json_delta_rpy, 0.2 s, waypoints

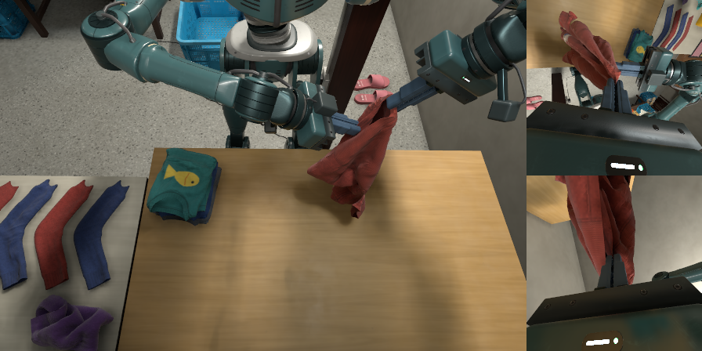R 477 137 369, -8 88 -47, -100 -9 0, 2. L 486 187 454, -9 -49 -87, -5 -87 50, 3. Base. Camera 817 -41 859, -43 2 -90, 0 100 2

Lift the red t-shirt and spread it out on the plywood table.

{"right": {"position": {"x": 0.9, "y": -13.6, "z": 8.4}, "rotation": {"roll": -2.2, "pitch": -0.3, "yaw": 0.5}, "grip": 0.00}, "left": {"position": {"x": -0.1, "y": 0.2, "z": -2.1}, "rotation": {"roll": -1.1, "pitch": -0.1, "yaw": 0.5}, "grip": 0.05}, "base": {"forward": -0.1, "left": -0.1, "turn_left": 0.0}}
